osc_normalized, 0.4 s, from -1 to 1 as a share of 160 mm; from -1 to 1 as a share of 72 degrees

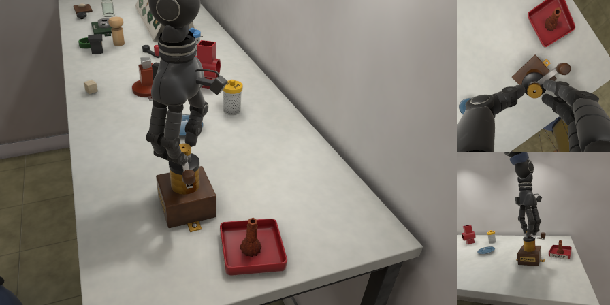R 681 -480 156, 0 0 -100, -86 -51 0, 33, tips 0 -28 176, 15 27 178, -15 27 178. Base. Camera 408 -1071 618, 43 68 -59, 85 -53 2

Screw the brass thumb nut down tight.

[-0.008, 0.009, 0.003, -0.002, -0.004, 0.599, 0.57, 0.000, 0.000, 0.000, 0.000, 0.000, 0.000, 0.000, 0.000, 0.000, 0.000, 0.000, 0.000]
